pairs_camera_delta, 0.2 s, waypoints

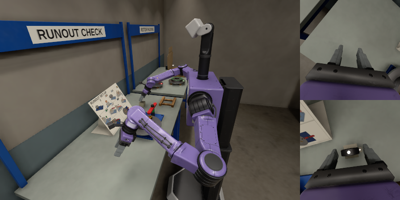R -79 -17 1453, -43 73 53, 33 -43 84, 78. L -154 239 703, -46 83 32, -15 -43 89, 44. Base. Camera 1551, -4 -90 -43

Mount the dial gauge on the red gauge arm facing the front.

R: position x=-2 y=+3 z=+3 rotation rx=+0.0 ry=+0.0 rz=+0.1 | L: position x=+0 y=+0 z=+0 | base forward=+0 left=+0 turn_left=+0.0
